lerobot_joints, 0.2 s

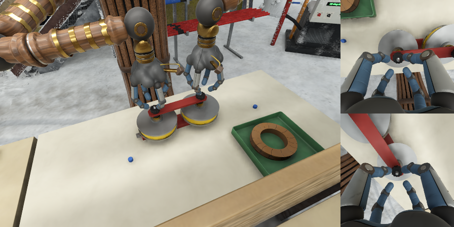R joints 43 75 -94 124 75 -95 159, 531 -103 182, 0 0 -100, 22 -98 0, 48, tips 0 -35 178, 34 -5 178, 5 33 178, -34 5 178. L joints 39 98 -108 125 86 -70 -146, 533 112 183, 0 0 -100, 63 -77 0, 48, tips 0 34 178, 34 -7 177, -5 -33 178, -32 5 177. Torso joints 429. Base. Camera 1024 -192 627, -66 21 -73, 36 93 -6
{"right_j1.pos": 43.0, "right_j2.pos": 75.0, "right_j3.pos": -93.8, "right_j4.pos": 124.5, "right_j5.pos": 75.3, "right_j6.pos": -95.3, "right_j7.pos": 158.7, "right_grip.pos": 25, "right_thumb_x.pos": 0.0, "right_thumb_y.pos": -34.6, "right_thumb_z.pos": 177.8, "right_index_x.pos": 33.9, "right_index_y.pos": -4.9, "right_index_z.pos": 177.7, "right_middle_x.pos": 4.9, "right_middle_y.pos": 33.4, "right_middle_z.pos": 177.7, "right_ring_x.pos": -33.8, "right_ring_y.pos": 4.5, "right_ring_z.pos": 177.8, "left_j1.pos": 39.5, "left_j2.pos": 98.4, "left_j3.pos": -108.3, "left_j4.pos": 124.8, "left_j5.pos": 86.1, "left_j6.pos": -70.2, "left_j7.pos": -145.9, "left_grip.pos": 25, "left_thumb_x.pos": 0.0, "left_thumb_y.pos": 34.4, "left_thumb_z.pos": 177.9, "left_index_x.pos": 33.6, "left_index_y.pos": -6.8, "left_index_z.pos": 177.4, "left_middle_x.pos": -5.0, "left_middle_y.pos": -33.5, "left_middle_z.pos": 177.6, "left_ring_x.pos": -32.3, "left_ring_y.pos": 4.7, "left_ring_z.pos": 176.8, "t1.pos": 429.4, "forward.pos": 0.0, "left.pos": 0.0, "turn_left.pos": 0.0}

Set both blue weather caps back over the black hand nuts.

{"right_j1.pos": 43.7, "right_j2.pos": 75.7, "right_j3.pos": -92.8, "right_j4.pos": 124.3, "right_j5.pos": 76.5, "right_j6.pos": -95.6, "right_j7.pos": 156.6, "right_grip.pos": 41, "right_thumb_x.pos": 0.0, "right_thumb_y.pos": -52.6, "right_thumb_z.pos": 178.8, "right_index_x.pos": 52.9, "right_index_y.pos": -0.9, "right_index_z.pos": 178.7, "right_middle_x.pos": 0.9, "right_middle_y.pos": 52.4, "right_middle_z.pos": 178.7, "right_ring_x.pos": -52.8, "right_ring_y.pos": 0.5, "right_ring_z.pos": 178.8, "left_j1.pos": 41.9, "left_j2.pos": 99.2, "left_j3.pos": -107.4, "left_j4.pos": 125.1, "left_j5.pos": 87.2, "left_j6.pos": -70.5, "left_j7.pos": -146.8, "left_grip.pos": 41, "left_thumb_x.pos": 0.0, "left_thumb_y.pos": 52.4, "left_thumb_z.pos": 178.9, "left_index_x.pos": 52.6, "left_index_y.pos": -0.8, "left_index_z.pos": 178.4, "left_middle_x.pos": -1.0, "left_middle_y.pos": -52.5, "left_middle_z.pos": 178.6, "left_ring_x.pos": -52.3, "left_ring_y.pos": 0.7, "left_ring_z.pos": 178.8, "t1.pos": 429.3, "forward.pos": 0.0, "left.pos": 0.0, "turn_left.pos": 0.0}
